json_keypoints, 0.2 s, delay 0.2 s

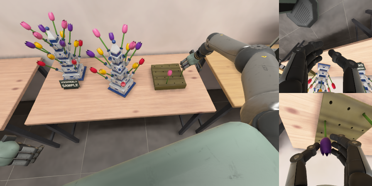R 673 -588 176, 40 4 -91, -10 100 0, 30, tips 0 -24 145, 23 20 147, 0 24 147, -23 20 147. L 349 364 275, 10 -25 -96, 71 70 -11, 14, tips 0 16 145, 23 -15 146, 0 -15 147, -23 -15 147. Base. Head -19 55. Camera 122 -23 830, 53 -18 -82, -32 -95 0
{"right": {"points": [624.7, -593.6, 285.5, 675.5, -613.1, 175.7, 670.7, -563.6, 176.0], "thumb": [0.0, -23.8, 145.3], "index": [23.0, 19.8, 146.5], "middle": [0.0, 23.7, 147.1], "ring": [-23.0, 19.8, 146.6]}, "left": {"points": [336.8, 393.6, 390.4, 360.7, 375.5, 273.0, 336.9, 352.2, 276.6], "thumb": [0.0, 16.5, 145.0], "index": [23.0, -14.6, 146.3], "middle": [0.0, -14.8, 146.6], "ring": [-23.0, -15.3, 146.7]}, "base": [0.0, 0.0, 0.000], "head": [-0.330, 0.967]}

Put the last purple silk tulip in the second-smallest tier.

{"right": {"points": [624.6, -592.5, 327.3, 674.7, -603.7, 217.6, 671.5, -570.8, 217.8], "thumb": [0.0, -19.6, 143.7], "index": [23.0, 17.6, 146.1], "middle": [0.0, 17.8, 145.9], "ring": [-23.0, 17.5, 146.1]}, "left": {"points": [336.8, 393.4, 390.5, 361.0, 375.5, 273.0, 336.8, 351.8, 276.6], "thumb": [0.0, 16.8, 144.6], "index": [23.0, -14.8, 146.3], "middle": [0.0, -15.4, 146.4], "ring": [-23.0, -15.4, 146.7]}, "base": [0.1, 0.1, 0.000]}
